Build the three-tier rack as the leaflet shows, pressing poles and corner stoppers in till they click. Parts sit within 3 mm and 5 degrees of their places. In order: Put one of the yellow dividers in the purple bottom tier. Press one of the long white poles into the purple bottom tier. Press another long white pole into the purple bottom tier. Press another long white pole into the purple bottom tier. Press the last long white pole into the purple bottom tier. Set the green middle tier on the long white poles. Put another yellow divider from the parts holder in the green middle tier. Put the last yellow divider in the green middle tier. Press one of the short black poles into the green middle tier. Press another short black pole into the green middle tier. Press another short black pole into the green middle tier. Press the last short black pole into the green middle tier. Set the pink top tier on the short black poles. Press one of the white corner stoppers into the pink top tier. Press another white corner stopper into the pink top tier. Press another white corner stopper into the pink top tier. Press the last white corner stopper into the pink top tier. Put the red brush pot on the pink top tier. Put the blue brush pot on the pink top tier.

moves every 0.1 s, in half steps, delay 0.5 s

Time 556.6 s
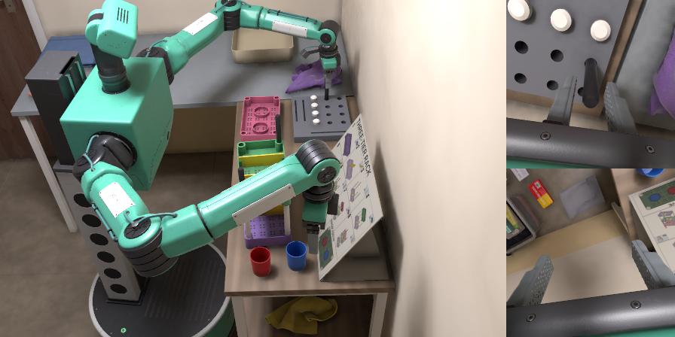C542 R517732456500600500521500598088e432702429 L547793692500600500495500600032e458725718

hold
hold
hold
L496480499
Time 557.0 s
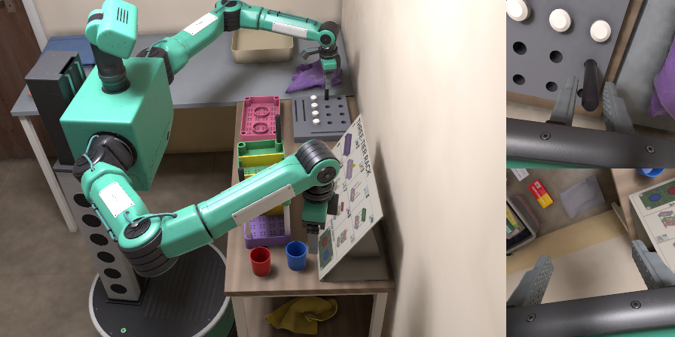C542 R517732456500600500521500598088e432702429 L547793692500600500495500600015e458725718

L496460497
L495428495
L492406490e500472498
L483396474e496464499
L470400457
L459414439
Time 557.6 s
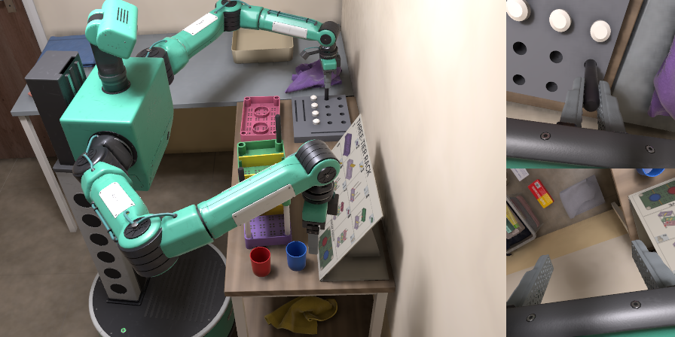C542 R517732456500600500521500598088e432702429 L547791692500600500495500600015e457724718

L453426428
L449438419
L444448414
L440456409e508478491
